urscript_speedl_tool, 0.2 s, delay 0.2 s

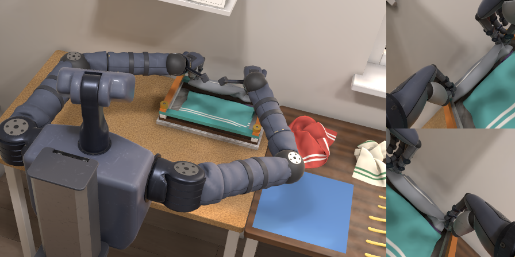R 291 1243 1531, 10 94 32, 6 -33 94, 0, tips 15 32 123, 21 45 124, 5 43 124, -13 47 122, -28 49 110. L 110 1244 1579, 9 94 32, -49 32 -81, 0, tips 14 -40 122, 21 -46 124, 3 -46 125, -13 -47 122, -28 -49 110. Base. Camera 2144, 5 69 72, 100 -8 0

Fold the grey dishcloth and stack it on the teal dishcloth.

speedl(in_tool([0.013, -0.057, 0.015, 0.20, 0.08, -0.03]), a=5) # right
rq_move(255) # right
set_thumb([0.000, 0.000, 0.000]) # right
set_index([0.000, 0.000, 0.000]) # right
set_middle([0.000, 0.000, 0.000]) # right
set_ring([0.000, 0.000, 0.000]) # right
set_little([0.000, 0.000, 0.000]) # right
speedl(in_tool([0.013, 0.055, 0.014, -0.21, 0.05, 0.00]), a=5) # left
rq_move(255) # left
set_thumb([0.000, 0.000, 0.000]) # left
set_index([0.000, 0.000, 0.000]) # left
set_middle([0.000, 0.000, 0.000]) # left
set_ring([0.000, 0.000, 0.000]) # left
set_little([0.000, 0.000, 0.000]) # left
set_base([0.000, 0.000, 0.00])
